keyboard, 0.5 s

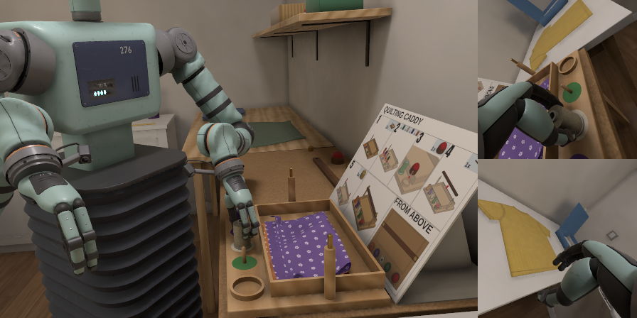R -206 229 393, 16 97 -20, 62 -26 -74, 45, tips 13 10 105, 18 68 105, 3 68 105. L -19 368 708, 1 100 0, -51 1 86, 37, tips 12 -13 104, 18 -62 106, 3 -62 105. Base. Camera 424, -2 29 96, 100 7 0

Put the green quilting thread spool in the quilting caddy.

L> d1 r28 w7 z7 thumb 0 2 0 index 0 -4 0 middle 0 -4 0
